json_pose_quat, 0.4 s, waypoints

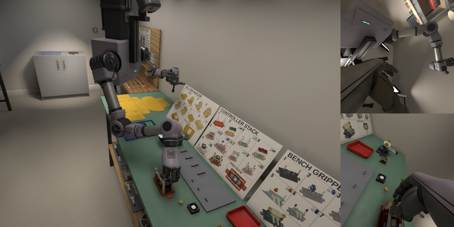R 540 -457 89, 0 -1 -100, 45 -89 0, 17, tips 15 30 124, 22 63 126, 5 61 124, -12 42 56, -27 39 52. L 359 108 349, 74 -64 18, 66 65 -39, 96, tips 15 12 123, 26 -105 124, 5 -106 125, -16 -106 122, -40 -102 103. Base. Camera 694 -1106 727, -26 86 -44, 95 32 7
{"right": {"position": [0.540, -0.457, 0.089], "rotation": [0.003, 0.972, 0.233, -0.003], "gripper": 0.017, "thumb": [0.015, 0.030, 0.124], "index": [0.022, 0.063, 0.126], "middle": [0.005, 0.061, 0.124], "ring": [-0.012, 0.042, 0.056], "little": [-0.027, 0.039, 0.052]}, "left": {"position": [0.359, 0.108, 0.349], "rotation": [0.651, 0.098, 0.632, -0.408], "gripper": 0.096, "thumb": [0.015, 0.012, 0.123], "index": [0.026, -0.105, 0.124], "middle": [0.005, -0.106, 0.125], "ring": [-0.016, -0.106, 0.122], "little": [-0.040, -0.102, 0.103]}, "base": [0.000, 0.000, 0.000]}

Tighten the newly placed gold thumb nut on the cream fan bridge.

{"right": {"position": [0.538, -0.457, 0.089], "rotation": [0.003, 0.778, 0.629, -0.004], "gripper": 0.018, "middle": [0.005, 0.062, 0.125], "ring": [-0.012, 0.040, 0.065], "little": [-0.027, 0.037, 0.059]}, "left": {"position": [0.359, 0.107, 0.349], "rotation": [0.652, 0.097, 0.632, -0.408]}}
